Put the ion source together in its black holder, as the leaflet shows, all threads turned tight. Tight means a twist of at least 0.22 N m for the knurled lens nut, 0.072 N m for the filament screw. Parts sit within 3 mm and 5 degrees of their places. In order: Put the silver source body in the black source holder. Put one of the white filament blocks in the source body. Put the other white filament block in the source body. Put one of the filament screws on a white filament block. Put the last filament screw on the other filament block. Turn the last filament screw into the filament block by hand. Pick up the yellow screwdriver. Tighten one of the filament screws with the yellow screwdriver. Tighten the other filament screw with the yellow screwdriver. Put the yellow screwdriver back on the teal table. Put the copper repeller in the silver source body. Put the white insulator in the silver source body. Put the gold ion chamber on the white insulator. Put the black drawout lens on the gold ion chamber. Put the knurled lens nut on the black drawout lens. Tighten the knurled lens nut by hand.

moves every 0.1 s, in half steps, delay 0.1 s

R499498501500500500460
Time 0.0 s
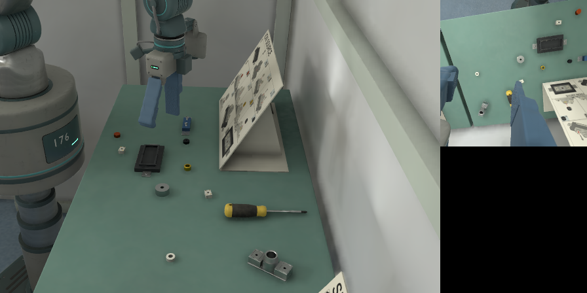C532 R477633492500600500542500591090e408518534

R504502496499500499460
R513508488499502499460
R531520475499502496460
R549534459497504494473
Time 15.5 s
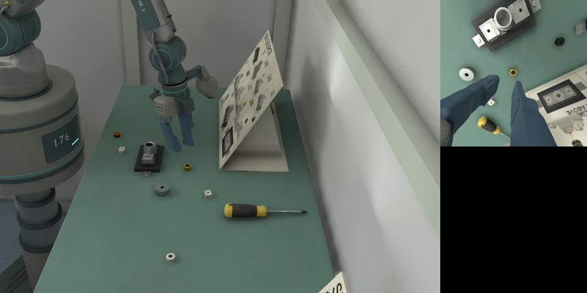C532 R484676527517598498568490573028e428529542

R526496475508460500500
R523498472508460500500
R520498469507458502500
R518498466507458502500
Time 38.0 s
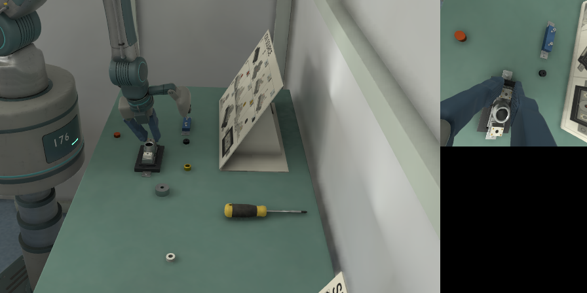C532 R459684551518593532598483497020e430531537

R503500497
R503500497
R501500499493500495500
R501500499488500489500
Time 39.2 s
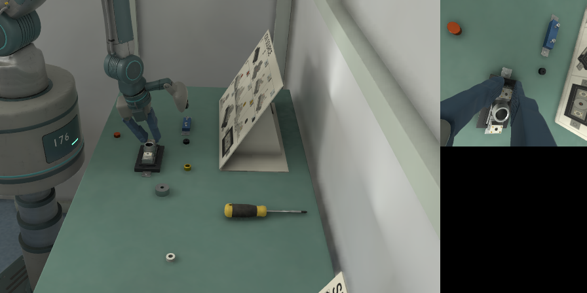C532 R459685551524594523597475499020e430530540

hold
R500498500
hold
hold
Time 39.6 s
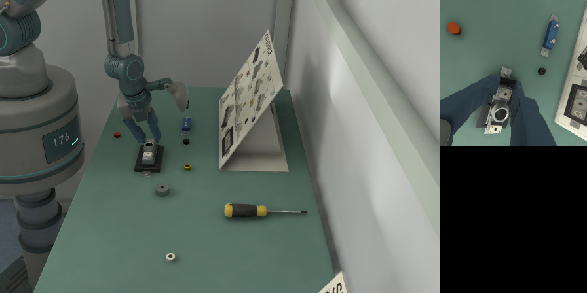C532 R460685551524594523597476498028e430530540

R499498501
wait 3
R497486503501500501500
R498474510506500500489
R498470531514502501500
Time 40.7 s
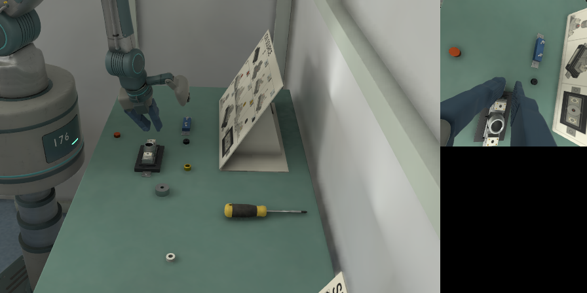C532 R460680560523590537597478492017e427528541

R510494566538506501500
R516496560540506499500
R524496557540506499500
R535494549540506499500
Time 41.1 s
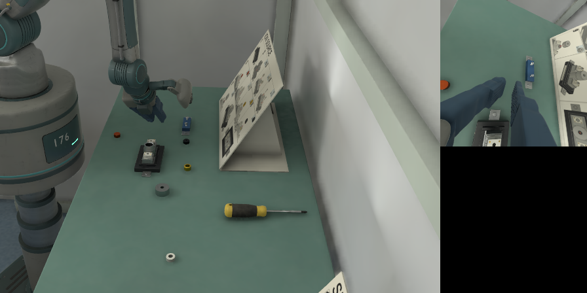C532 R462679573524578557597483483017e434535539

R543494545541506498500
R550494538540506497500
R553498533540506497500
R556508530537506496500
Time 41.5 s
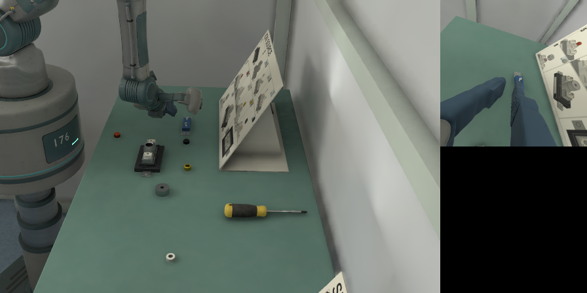C532 R470678582527560575596489475017e443545536

R551522527534506496500
R534526518523504496500
R515524508512502495500
R503514500
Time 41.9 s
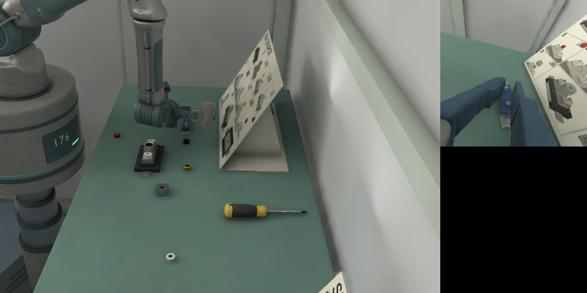C532 R480682587529542586595494471017e452560534

R500508500501502499500
R500502500
hold
R499500499
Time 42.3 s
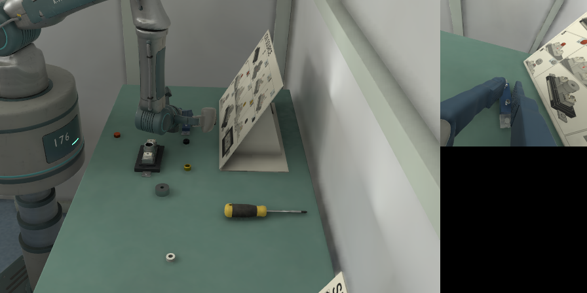C532 R481684588531540586595493470017e454564534

hold
hold
hold
R501504501
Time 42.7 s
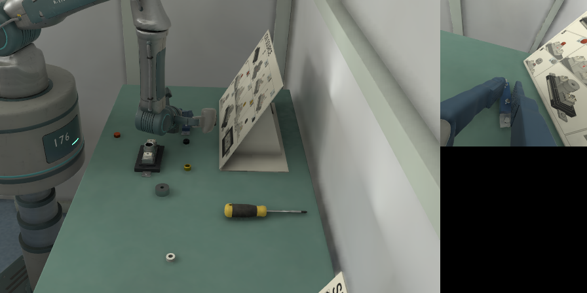C532 R481685587531540586595493470017e454564534

R503510500
R503516500
R501514499
R497510500
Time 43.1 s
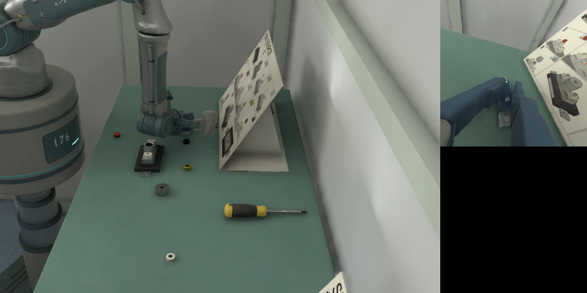C532 R482687588531540586595493470017e455566534

R496504501
hold
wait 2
R497498500500500500483
hold
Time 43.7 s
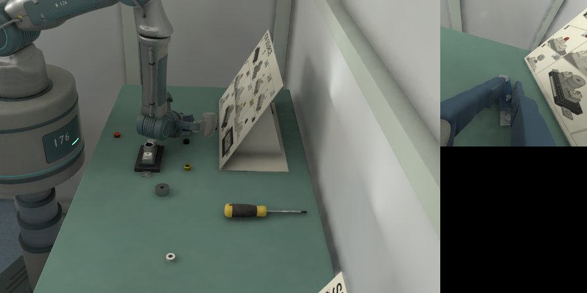C532 R482688588531540586595493470017e456568533

hold
hold
hold
hold
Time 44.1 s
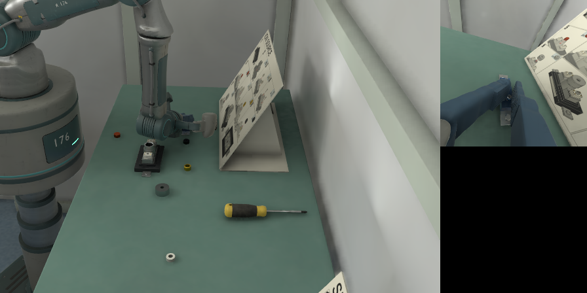C532 R482688588531540586595493470007e456568533

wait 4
R497486500
R499472499
R495446494
R488428484
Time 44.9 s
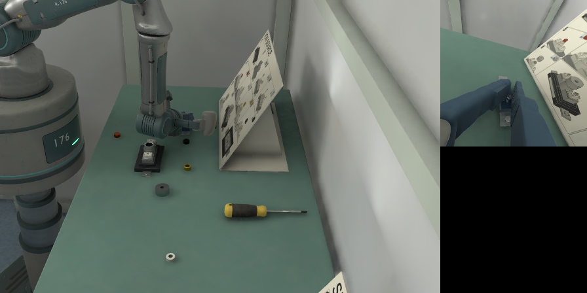C532 R482686588531540586595493469007e455566534

R473430460500502500500
R458448435501504499500
R448472418503504500500
R446486412503504500500
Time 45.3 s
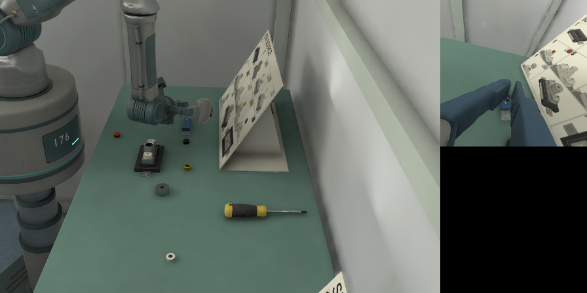C532 R477674580532541585594493468007e447554528

R446492412500504500500
R444494413500504500500
R447500419499504501500
R452506428500504500500
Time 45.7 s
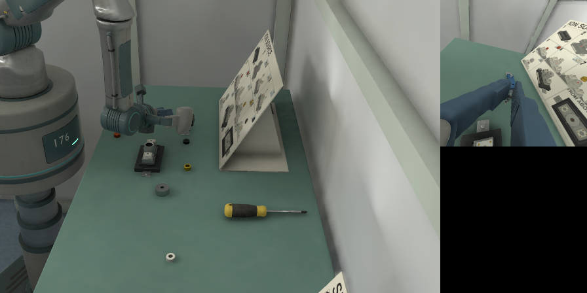C532 R465672560536540584593493464007e434552508

R467510451
R483514475500502500500
R493512493499500501500
hold
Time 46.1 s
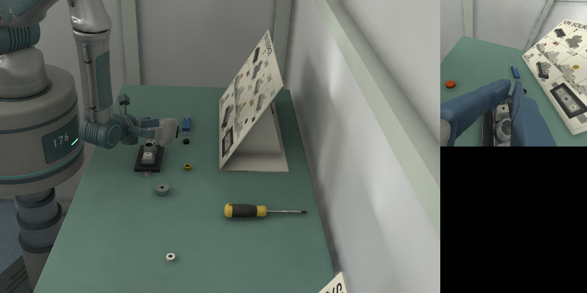C532 R459673552538540584592493462007e430554502

R497502500
hold
hold
hold
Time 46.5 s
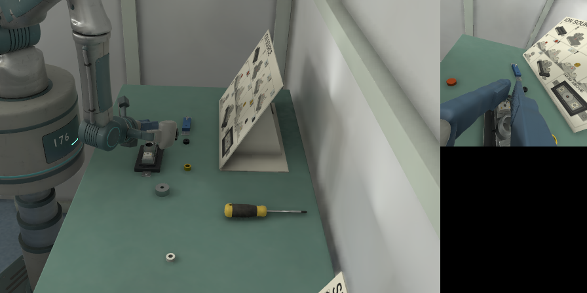C532 R459675551537540584592493462007e430554501

hold
R499502501499500499500
R497504500497500494500
hold
R497502500497502497500
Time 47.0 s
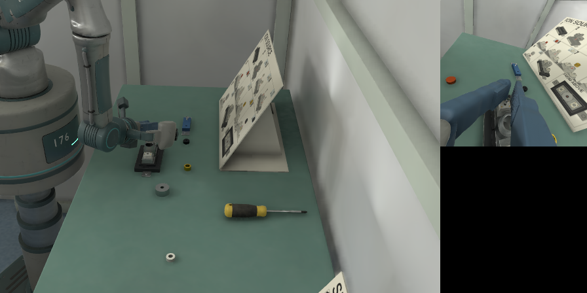C532 R459675551538540583592490462007e430555500

R497500500497500497500
R497500500
hold
hold
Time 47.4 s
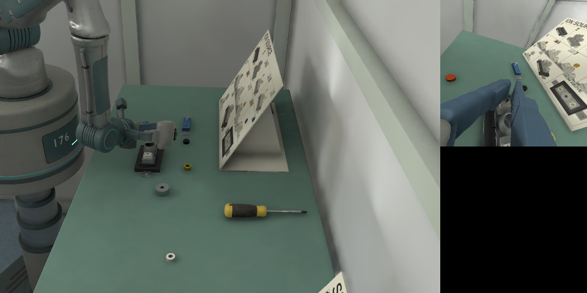C532 R459676550539540583592489462007e430555500

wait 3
R500500503
R501500504
R501502504
R501502504
hold
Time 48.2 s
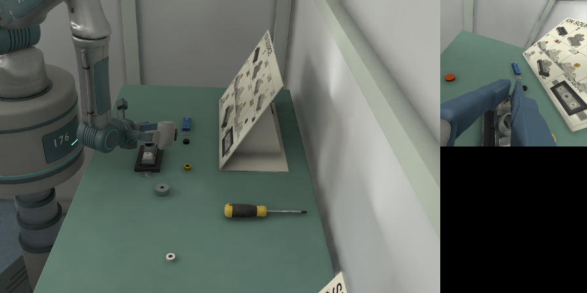C532 R459676551539540583592489463007e431556500

R498500504
R498502504
R500502503
R500502503
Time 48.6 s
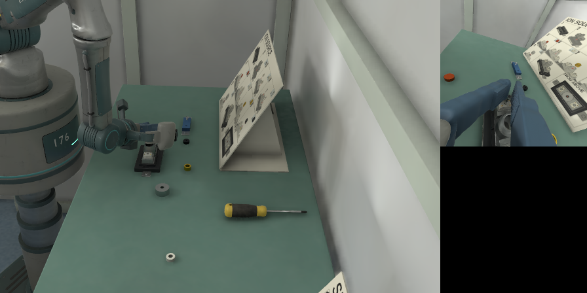C532 R459677551539540583592489462007e431556500

R499502501
hold
hold
hold
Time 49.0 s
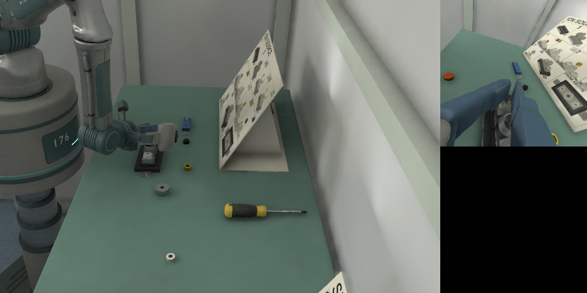C532 R459678551539540583592489462007e432557500

R499502501
R499504501
R499506501
R499506501
hold
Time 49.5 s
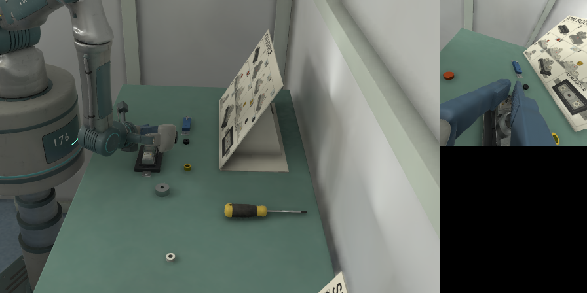C532 R459679551539540583592489462007e432558499

R499502501
hold
hold
hold
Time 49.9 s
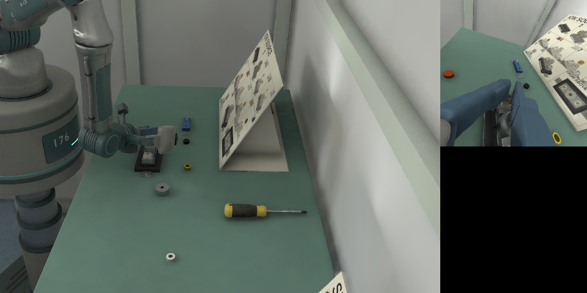C532 R459680551539540583592489462007e432559499

R499498501500500500510
R499498501500500500507
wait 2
R501496501
hold
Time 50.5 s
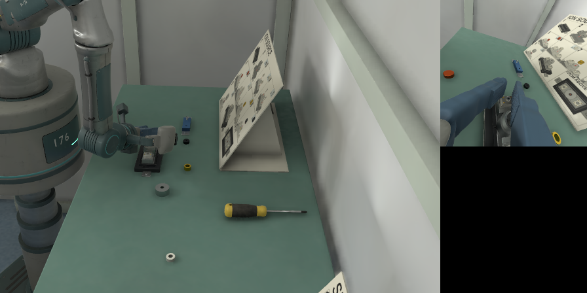C532 R459680551539540583592489462014e432559499

hold
hold
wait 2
R501486504499502499500
R505476512500504500503
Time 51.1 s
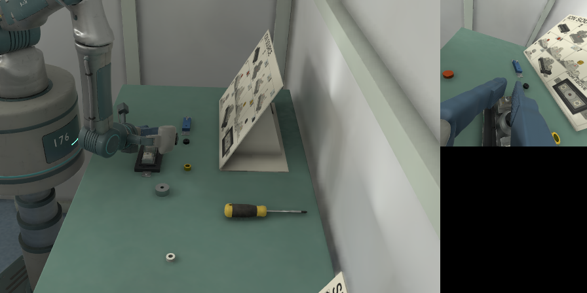C532 R459679551539540583592489462014e432559499

R518474538500508500500
R532482566501514501500
R545492586501518501500
R547500595501520501500
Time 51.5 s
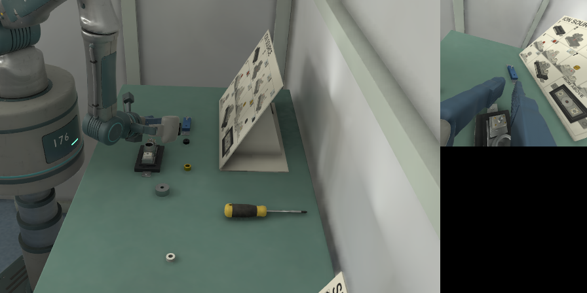C532 R464675560545540580589489456017e435555506

R547504598501522501500
R547504598501524501500
R547504595503524503500
R547506595501522501500
